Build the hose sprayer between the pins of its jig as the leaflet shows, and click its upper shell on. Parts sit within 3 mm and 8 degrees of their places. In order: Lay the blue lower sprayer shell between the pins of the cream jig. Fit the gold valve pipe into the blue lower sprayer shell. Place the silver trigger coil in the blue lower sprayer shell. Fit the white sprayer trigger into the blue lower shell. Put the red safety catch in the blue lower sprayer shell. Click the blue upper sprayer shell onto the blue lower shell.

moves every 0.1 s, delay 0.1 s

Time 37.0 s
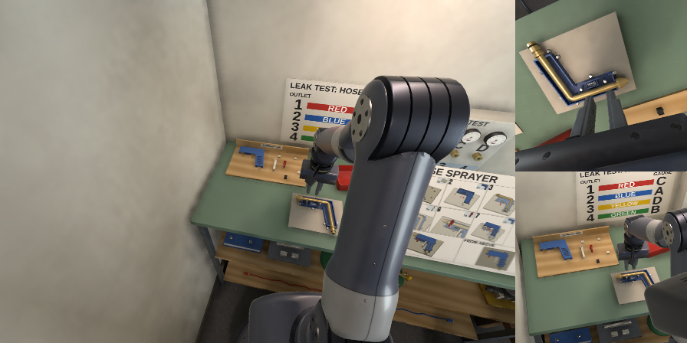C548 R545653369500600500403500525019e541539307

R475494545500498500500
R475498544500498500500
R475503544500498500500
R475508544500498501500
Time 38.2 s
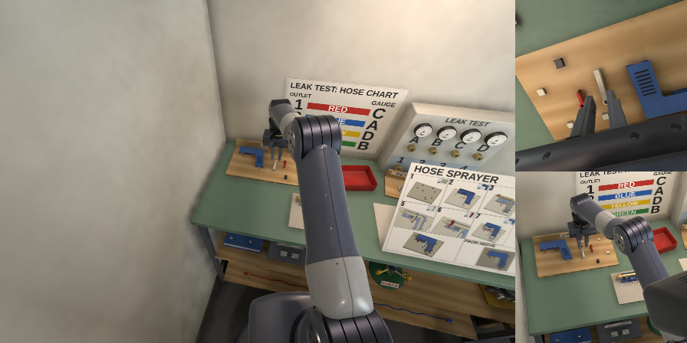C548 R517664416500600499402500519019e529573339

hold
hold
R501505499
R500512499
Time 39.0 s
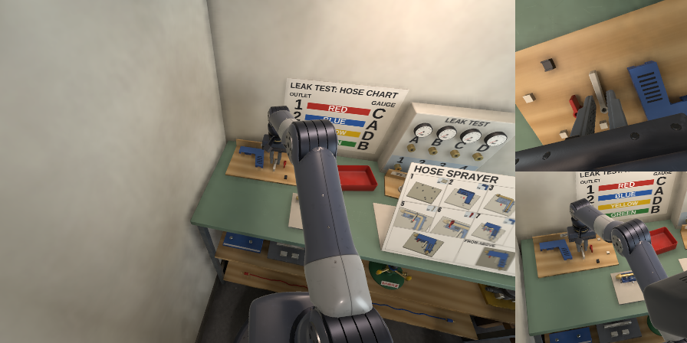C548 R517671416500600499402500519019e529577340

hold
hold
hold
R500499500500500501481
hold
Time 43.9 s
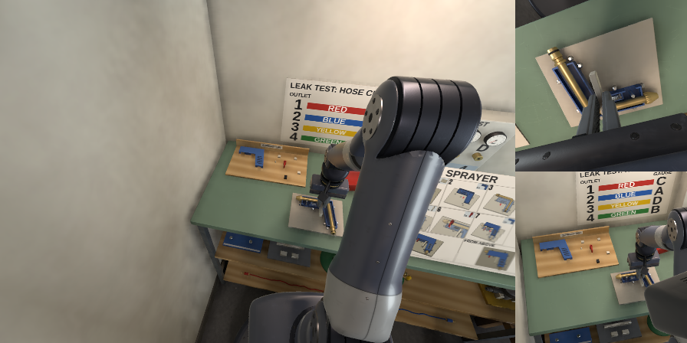C548 R555665357500600499402500521007e547539306

R500510499
R500512499
R500511499
R500507499
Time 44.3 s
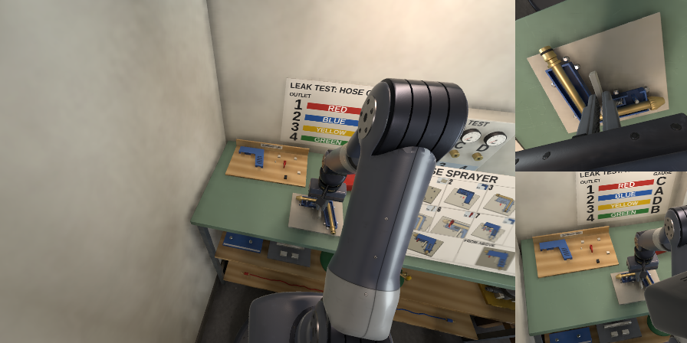C548 R555669357500600500402501521007e547541310

hold
R500500499
R500500499
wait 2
R500500499500500500515
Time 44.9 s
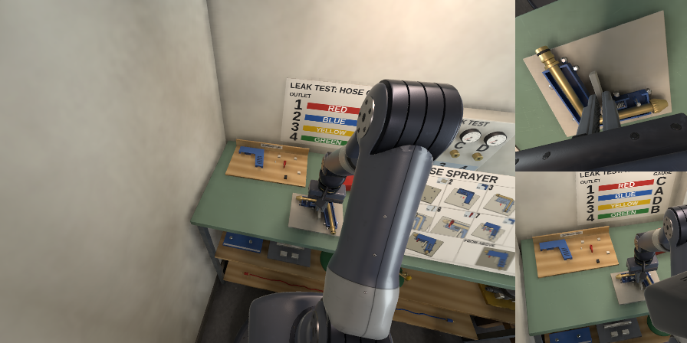C548 R555670357500600500402500521007e547542310

R500500499500500500509
hold
hold
R500498500
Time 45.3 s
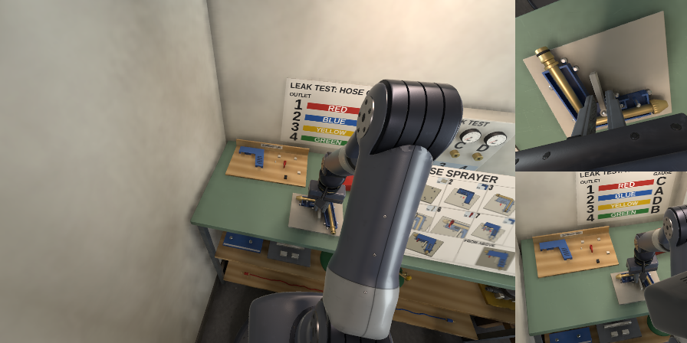C548 R555670357500600500402501521016e547542310

R500493500
R500486500
R500476501
R498469504
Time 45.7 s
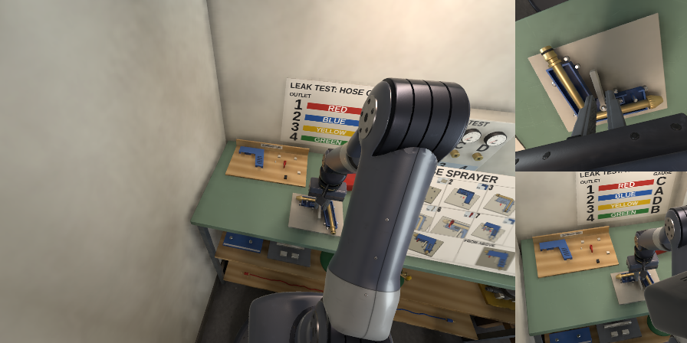C548 R555664358500600500402500521016e547539306

R493470513
R489475523
R484481534
R480488541499499501500
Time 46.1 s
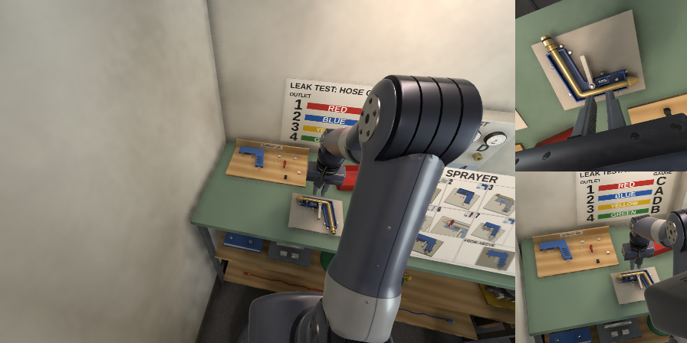C548 R551654366501600500402501521016e545537303

R478493546
R478498546
R478503545
R478508545
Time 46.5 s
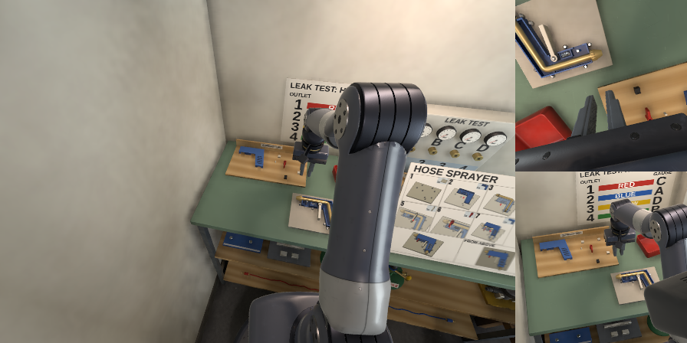C548 R540652388500600499402500520016e540547318

R479514545
R480519542
R482520536501499501500
R485518531
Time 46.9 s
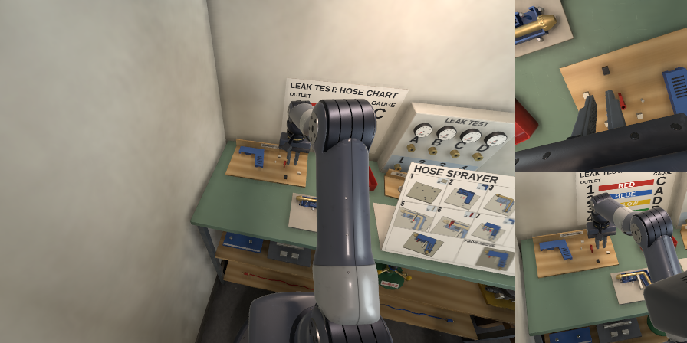C548 R531659405500600498402500520016e536558329

R490513522
R494509514
R498504506
hold
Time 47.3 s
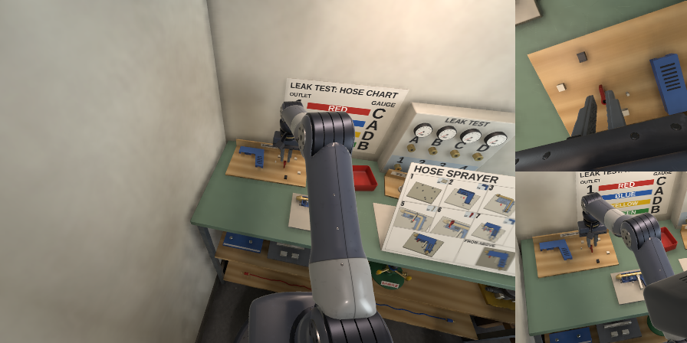C548 R527664414499600499402499519016e534570337

R500499499
hold
R501500500
R501506500
R501512499501501500500
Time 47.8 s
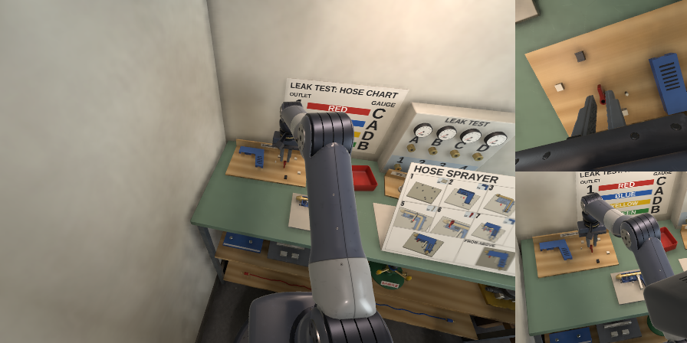C548 R527665414499600499402499519016e534571338

R500515499
R500515499
R500510499
R501503499
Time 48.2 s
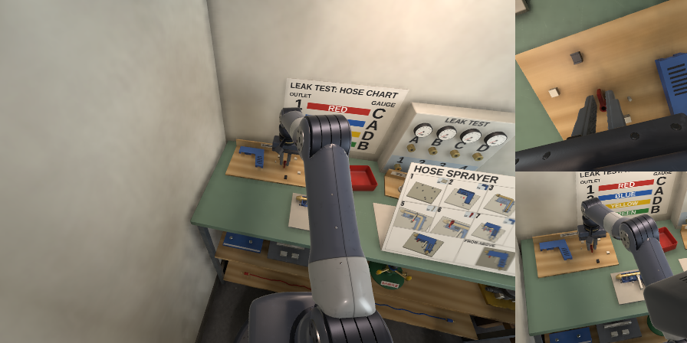C548 R527671414499600500402499520016e534573339

hold
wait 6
R501499499500500500484
hold
hold
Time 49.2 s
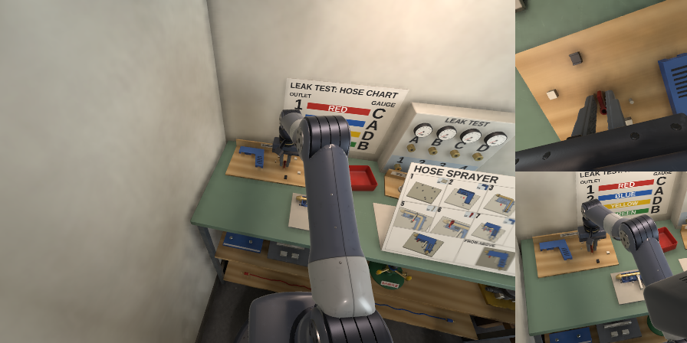C548 R527672414499600500402499520011e534573339

R500499499
hold
hold
R500496499
R500491499
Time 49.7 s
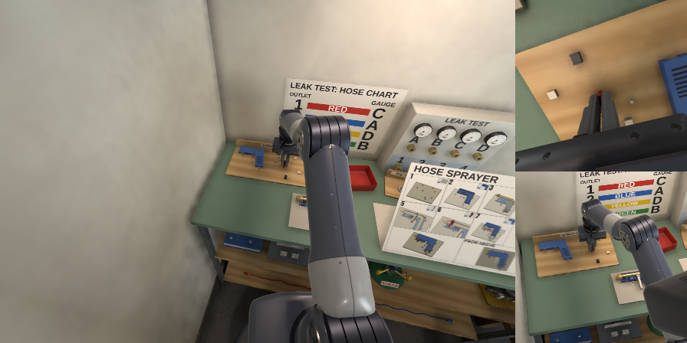C548 R527672414499600500402499520005e534573339

R500485499
R500481499
R501481499
R501484499
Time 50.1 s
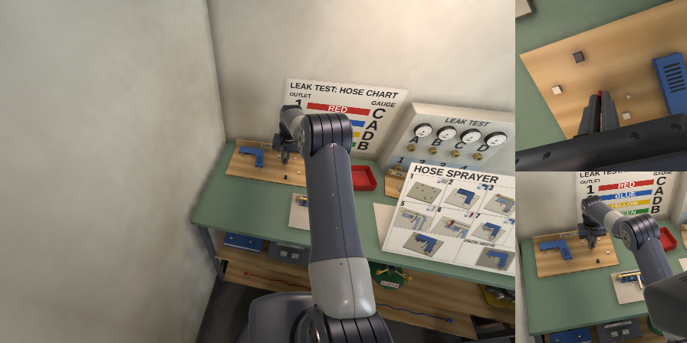C548 R527666414499600500402499520005e534571337

R501490499
hold
hold
hold
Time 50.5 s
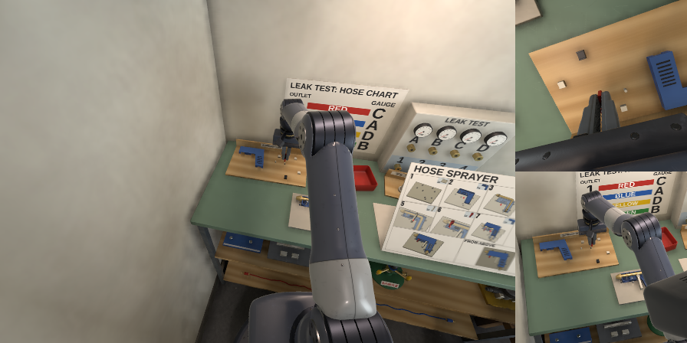C548 R527662414499600500402499520005e534569336

R502495492
R504489484
R508481475
R510477467
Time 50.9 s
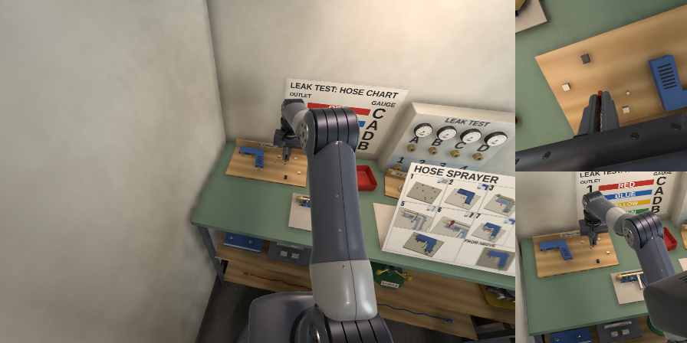C548 R528659409499600500402499520005e535561331

R512475459
R514479453
R515488449
R515499449
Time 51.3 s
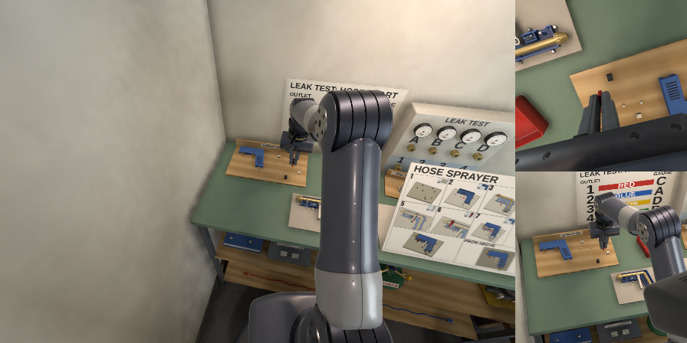C548 R534649391499600501402499520005e538545316

R515511451499500499500
R514520453
R512524458
R510523464
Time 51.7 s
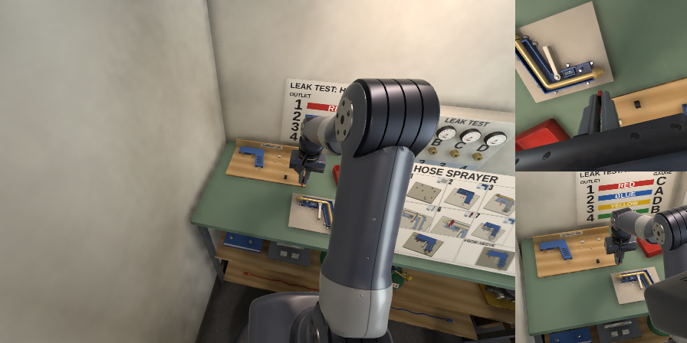C548 R540655370500600500402500520005e540539307

R508518473
R505510484
R503504492
R501501498
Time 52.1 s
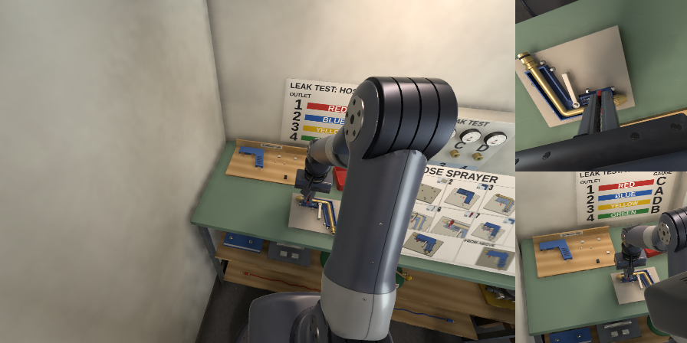C548 R543662360500600500402500520005e541538306

hold
hold
R500504499
R500509499
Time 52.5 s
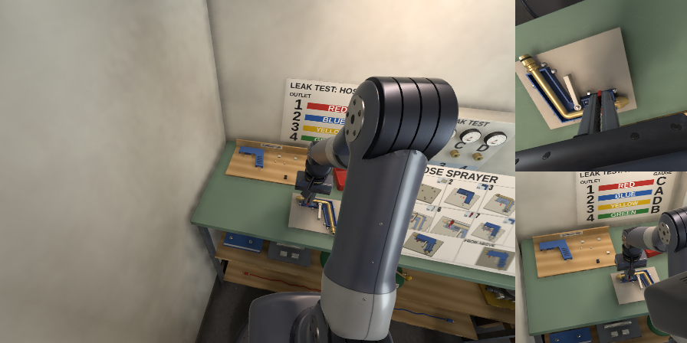C548 R543663360500600500402500520005e541539307

R500511499
R500511500
R500511499
R500510499
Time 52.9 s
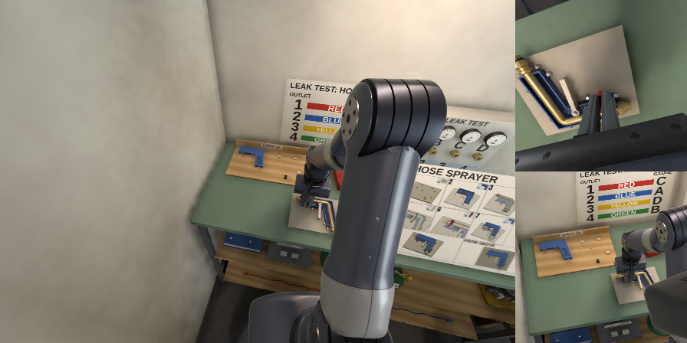C548 R543668360500600500402500520005e541541310

R500507499
R500503499
hold
R500500499
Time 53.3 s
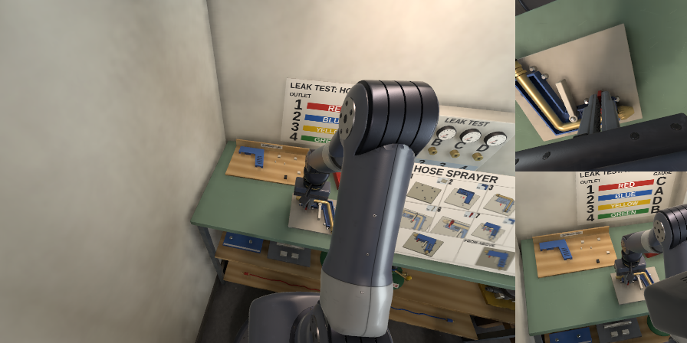C548 R543670360500600500402500520005e542542311

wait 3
R500499499500500501540
R500498499500500501540
R501492500500500500539
R500486500
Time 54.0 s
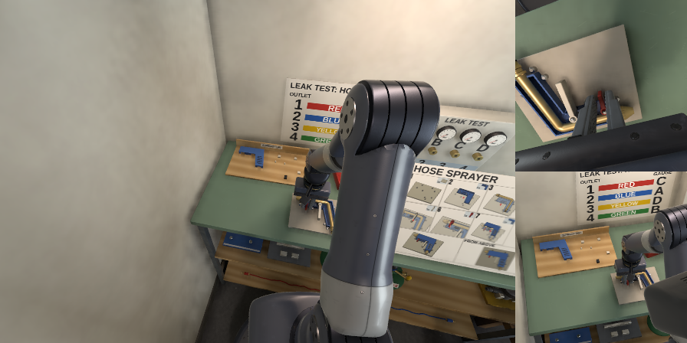C548 R543670360499600500402500520024e542541311

R499476501
R497469505
R490469515
R483475526500499500500
